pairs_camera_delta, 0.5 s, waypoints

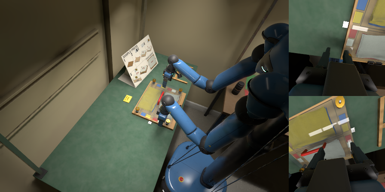R 181 -107 1374, -9 65 75, 55 -60 58, 86. L 117 175 1166, -9 65 75, 42 -66 62, 43. Base. Camera 1069, 9 -65 -75

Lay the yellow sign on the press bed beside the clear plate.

R: position x=-20 y=-3 z=-4 rotation rx=-0.4 ry=+3.6 rz=+4.2 | L: position x=-3 y=+2 z=-2 rotation rx=+0.2 ry=-0.7 rz=+0.0 | base forward=+0 left=+0 turn_left=+0.0
